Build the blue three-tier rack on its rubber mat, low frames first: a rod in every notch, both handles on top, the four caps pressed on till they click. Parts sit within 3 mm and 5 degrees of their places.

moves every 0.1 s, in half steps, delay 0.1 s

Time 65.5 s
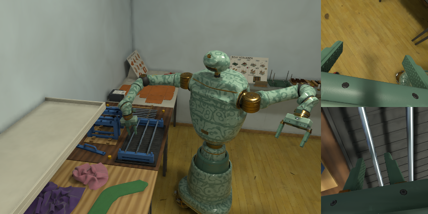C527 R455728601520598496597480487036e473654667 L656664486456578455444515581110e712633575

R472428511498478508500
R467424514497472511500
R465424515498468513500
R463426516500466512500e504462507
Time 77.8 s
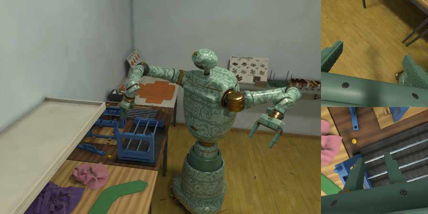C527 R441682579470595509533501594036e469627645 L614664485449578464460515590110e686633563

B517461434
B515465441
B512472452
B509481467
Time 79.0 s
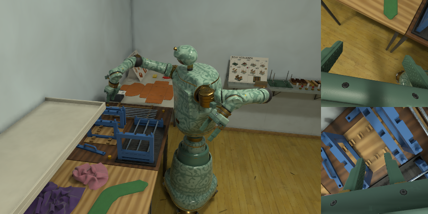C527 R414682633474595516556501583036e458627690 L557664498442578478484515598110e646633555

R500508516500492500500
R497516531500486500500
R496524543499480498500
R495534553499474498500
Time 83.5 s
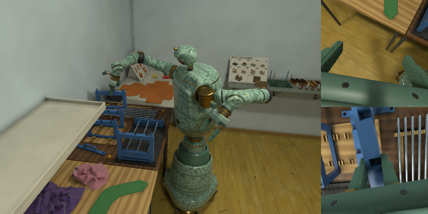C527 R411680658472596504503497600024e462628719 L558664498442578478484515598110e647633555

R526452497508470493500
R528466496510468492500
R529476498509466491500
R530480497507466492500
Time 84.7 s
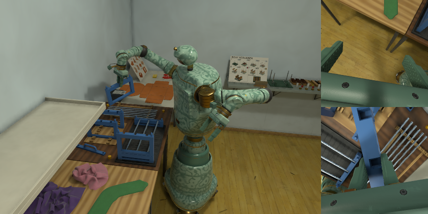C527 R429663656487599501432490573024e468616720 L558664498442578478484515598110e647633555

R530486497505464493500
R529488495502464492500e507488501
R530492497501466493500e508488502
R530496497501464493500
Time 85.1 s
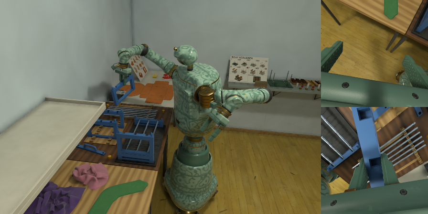C527 R436660655492600500415493551024e469614720 L558664498442578478484515598110e647633555

R530496497501464493500
R530498497501464493500
R530504497501464493500
R530508497500464491500
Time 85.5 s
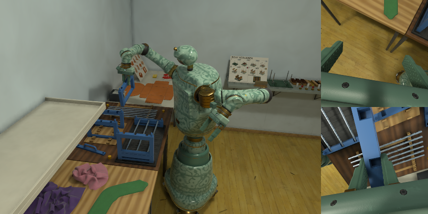C527 R442660654497600499404497526024e470613721 L558664498442578478484515598110e647633555

R530512497500464491500
R529516495498464492500
R529520495499466494500
R530522497499464494500
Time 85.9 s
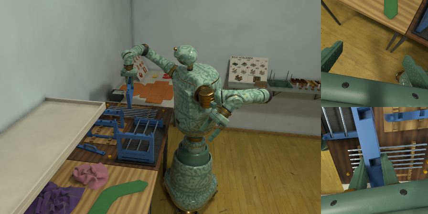C527 R448664653503600499400503499024e470614722 L558664498442578478484515598110e647633555

R530520497496464493500
R530520497496464493500
R530522497496464493500
R530522497496466493500
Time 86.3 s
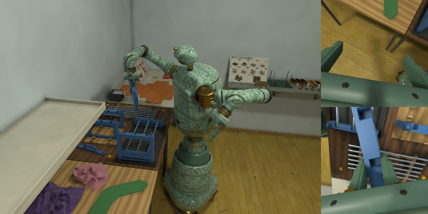C527 R455669653507600498404507472024e469617723 L558664498442578478484515598110e647633555

R530522497494464494500
R530522497493464492500
R530520497493464492500
R530520497494466494500
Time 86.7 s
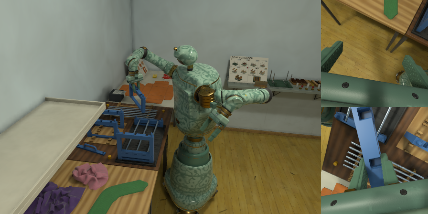C527 R461674652513599497415509447024e468620724 L558664498442578478484515598110e647633555

R530522497494464494500
R530522497493464492500
R530522497492464493500
R530522497490466494500
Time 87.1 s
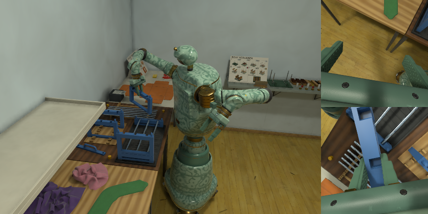C527 R467679651519598496433510426024e466623725 L558664498442578478484515598110e647633555

R530522497492466493500
R530522497492466493500
R530522497490464494500e496510497
R529522498490466494500e497506499
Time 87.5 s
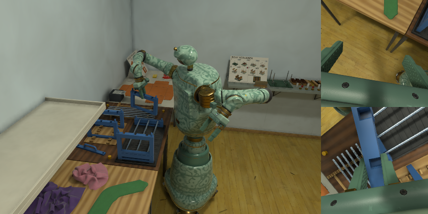C527 R474684650524597495455507411024e465627725 L558664498442578478484515598110e647633555

R529524498491468496500e494516497
R526526497491470496500e494516497
R521528497491474496500
R515524498494482497500
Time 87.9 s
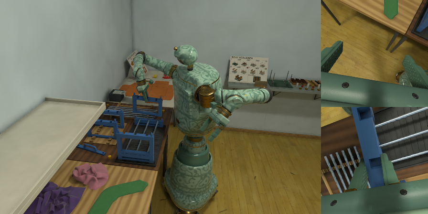C527 R479690649528596495477501403024e464630724 L558664498442578478484515598110e647633555

R510520501496490497500
R504512500
hold
hold
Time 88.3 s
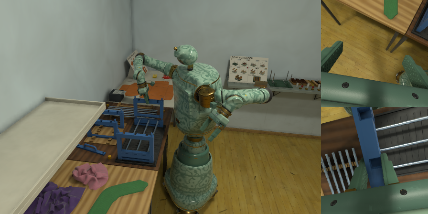C527 R481694649530595494484499401024e463632724 L558664498442578478484515598110e647633554

hold
R501500502
R502504503
R504512503502500499500
R503520501
R500526500
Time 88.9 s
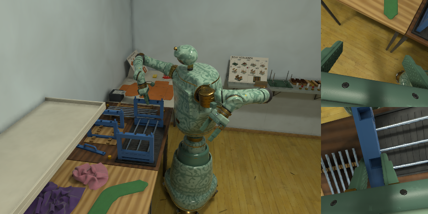C527 R481696650530595495484500401024e463633724 L558664498442578478484515598110e647633555

R501526502
R501520502
R500514500
hold
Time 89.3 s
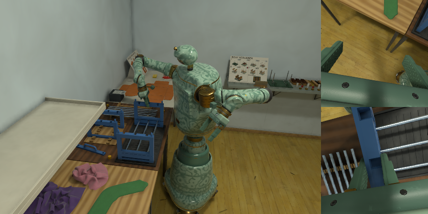C527 R481701650530595495484500401024e462636723 L558664498442578478484515598110e647633554

hold
hold
hold
hold
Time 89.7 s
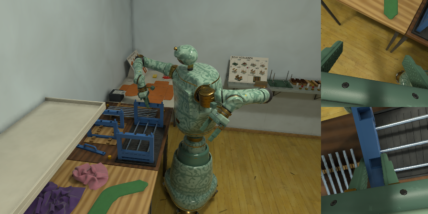C527 R481702650530595495484500401024e462636723 L558664498442578478484515598110e647633555

R500500500500500500512
R501502502
hold
hold
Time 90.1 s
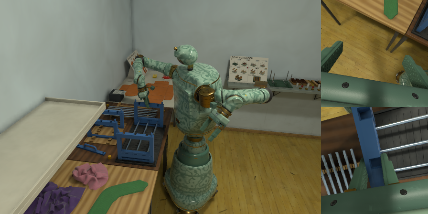C527 R481702650530595495484500401024e462636723 L558664498442578478484515598110e647633554

hold
hold
hold
R500492500
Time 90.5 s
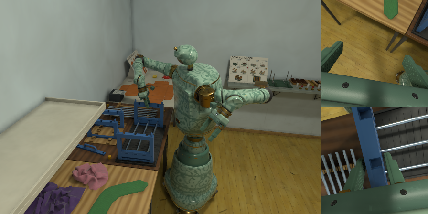C527 R481702650530595495484500401036e462636723 L558664498442578478484515598110e647633554

R496480500
R489462501
R487446505
R483436514501500502500
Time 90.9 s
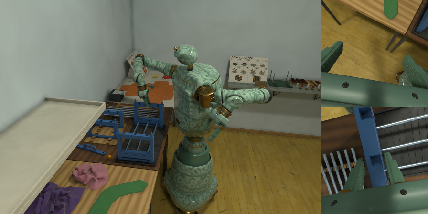C527 R480698650530595495484500401036e463634724 L558664498442578478484515598110e647633554

R477434529502500503500
R470446549501500506500
R463466566502500508500
R460494577503498510500
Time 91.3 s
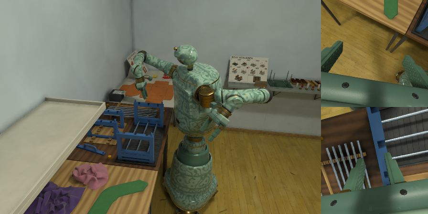C527 R475685656527596495484500401036e468629731 L558664498441578478484515598110e647633555

R457516583502498512500
R459538582502500512500
R463556578504500511500
R463570573503500510500
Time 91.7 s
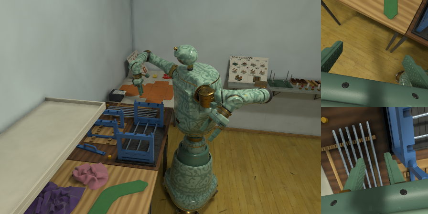C527 R465688675519598496484499401036e478634747 L558664498441578478484515598110e647633554

R465576570503500510500
R466578571503500510500
R466578571504500511500
R464576570502500512500
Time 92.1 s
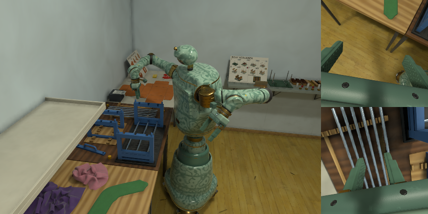C527 R459702688513599497484499401036e484641754 L558664498441578478484515598110e647633554

R462576571501500511500
R463574573501498511500
R466572571503498510500
R470570565503500510500
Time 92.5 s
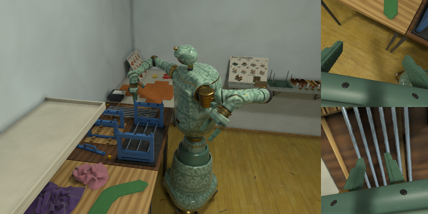C527 R450720705505600498484499401036e492649760 L558664498441578478484515598110e647633554

R474562551503500510500
R482548537501500506500
R490534524500500504500
R495520512
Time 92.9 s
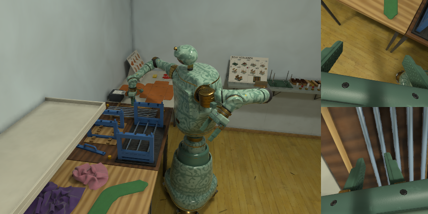C527 R445731714501600499484500401036e494650761 L558664498442578478484515598110e647633554

hold
hold
R500500500500500500483
hold
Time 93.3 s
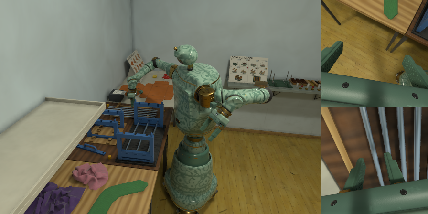C527 R444734716500600499484499401036e494651761 L558664498442578478484515598110e647633555

hold
hold
hold
R502504499
R502512499
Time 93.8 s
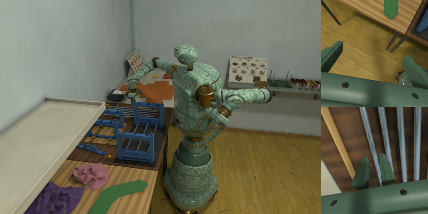C527 R444734716500600499484499401019e494651761 L558664498442578478484515598110e647633555

R500524500
R501534502
R501534502
R500524500501500502500
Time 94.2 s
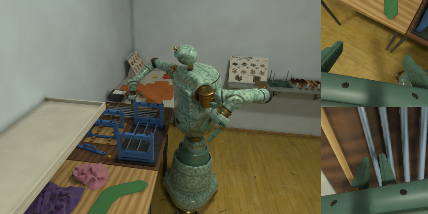C527 R444740716500600500484500401019e492651760 L558664498442578478484515598110e647633555

R500512500
R500504500
hold
hold
R502500499500500500481
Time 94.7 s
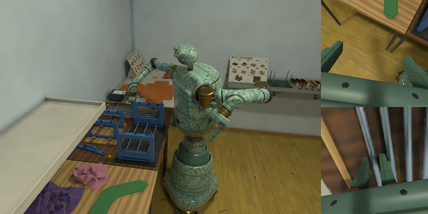C527 R444742716499600500484500401019e491652759 L558664498442578478484515598110e647633555

hold
hold
hold
R500496500
R500486500
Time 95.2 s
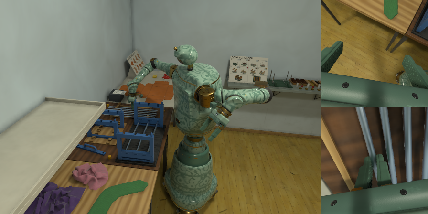C527 R444742716499600500484500401010e491652759 L558664498442578478484515598110e647633555

R501470497
R502450492500504500500
R506434483500508500500
R511420471500512500500
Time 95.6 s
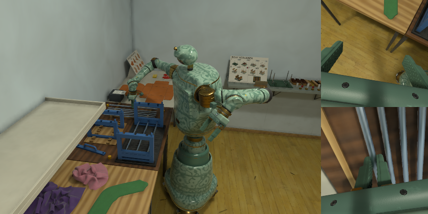C527 R445736715499600500483500401010e493651760 L558664498442578478484515598110e647633555

R515412462502514499500
R519410453501518497500
R522412444499520498500
R523412442500522500500
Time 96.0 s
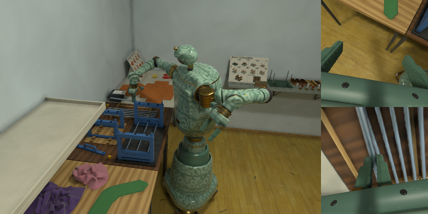C527 R448718707499600500473500404010e494649761 L558664498442578478484516598110e647633555

R523410442500522500500
R523410442499522498500
R522410440499522498500
R522416437501522497500
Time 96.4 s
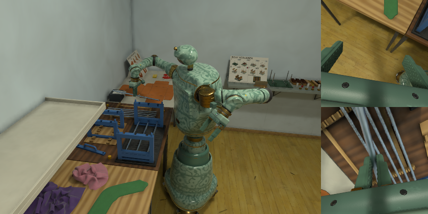C527 R453699695499600500457499410010e489644758 L558664498442578478484516598110e647633555

R525424434502524499500e459450459
R528440427500526500500
R532454421500528500500
R534474413499532498500
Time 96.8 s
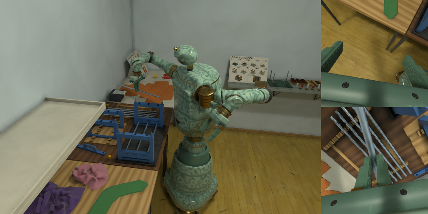C527 R458683681499600501442500419010e480635749 L558664498442578478484516598110e647633555

R536488404497536499500
R537498402497536499500
R537504402497536499500
R538508399497536499500
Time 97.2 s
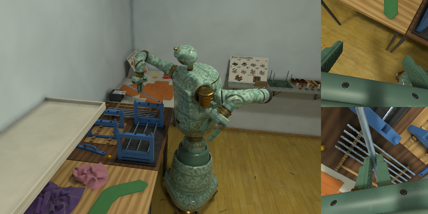C527 R465679661499600501423500436010e469629733 L558664498442578478484516598110e647633555

R540512398497536499500
R540514398497538499500
R539514401497538499500
R540516398497536499500
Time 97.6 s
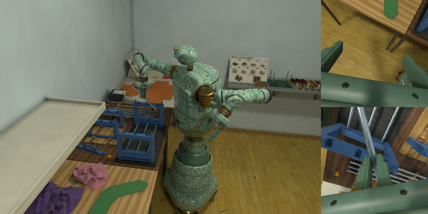C527 R474682640500600501409500459010e460629711 L558664498442578478484516598110e647633555

R538516399498536501500
R538516399498538501500
R539516401497536499500
R538518403497534499500
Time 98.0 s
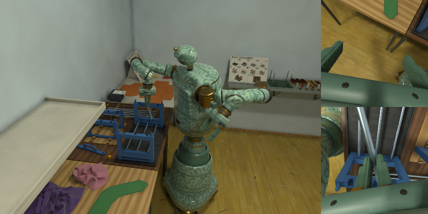C527 R482685619500600501401500486010e457631686 L558664498442578478484516598110e647633555

R535520410498534501500
R529524424498528501500
R523526442497520499500
R515524464497514499500
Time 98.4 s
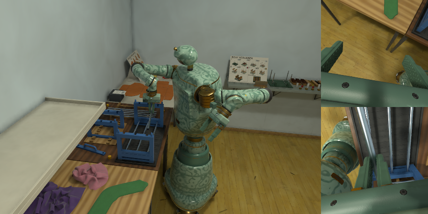C527 R490690599500600501401500511010e462636664 L558664498442578478484515598110e647633555

R507520480
hold
R502504499
hold
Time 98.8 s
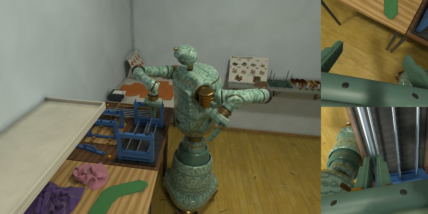C527 R491693595500600500401500516010e463638662 L558664498442578478484515598110e647633555

hold
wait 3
R498500501
hold
R501500502500502500500
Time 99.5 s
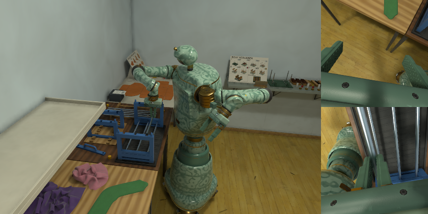C527 R491693595500600500401500516010e462638662 L558664498442578478484515598110e647633555

R501498502
hold
R500500500
R500504500
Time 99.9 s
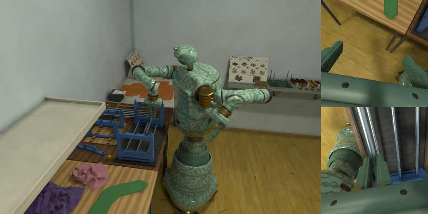C527 R491693595500600500401500516010e462638662 L558664498442578478484515598110e647633555

R502512499
R503520501
R501520502
R500516500
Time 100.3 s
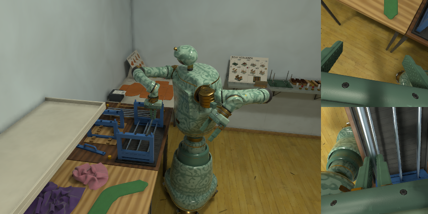C527 R491697595500600500401500516010e462639662 L558664498442578478484515598110e647633555

R500508500
hold
hold
hold
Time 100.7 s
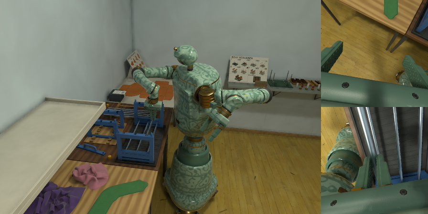C527 R491698595500600500401500516010e462641662 L558664498442578478484515598110e647633555

hold
hold
hold
R501500502500500500510
R501500502500500500509
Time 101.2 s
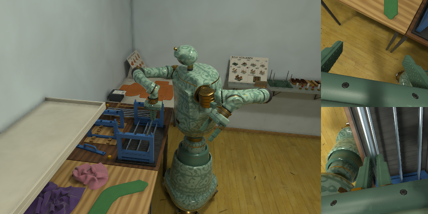C527 R491698595500600500401500516010e462641662 L558664498442578478484515598110e647633555

hold
hold
R500494500
R500482500
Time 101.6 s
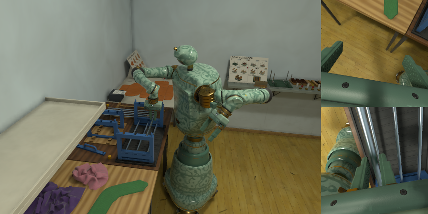C527 R491698595500600500401500516019e462641662 L558664498442578478484515598110e647633555

R497468504500502500500
R489456513500506500500
R478450526500512500500
R463450545500518500500
